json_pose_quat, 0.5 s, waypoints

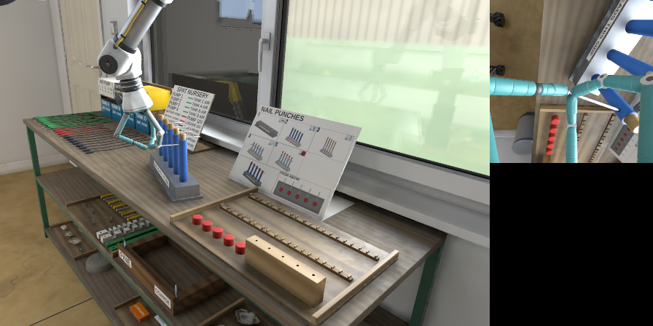R 219 -575 152, -6 -20 -98, -27 -94 21, 4, tips 0 -12 166, 6 3 167, -6 4 167. Base. Camera -739 -121 509, 71 -62 -34, -64 -76 4
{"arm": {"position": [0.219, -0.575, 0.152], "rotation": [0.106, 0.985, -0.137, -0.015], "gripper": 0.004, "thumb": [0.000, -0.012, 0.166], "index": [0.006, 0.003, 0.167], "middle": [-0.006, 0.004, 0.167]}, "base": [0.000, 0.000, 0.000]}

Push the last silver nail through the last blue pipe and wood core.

{"arm": {"position": [0.217, -0.582, 0.153], "gripper": 0.000, "thumb": [0.000, -0.011, 0.166], "index": [0.000, 0.002, 0.164], "middle": [0.000, 0.002, 0.165]}}
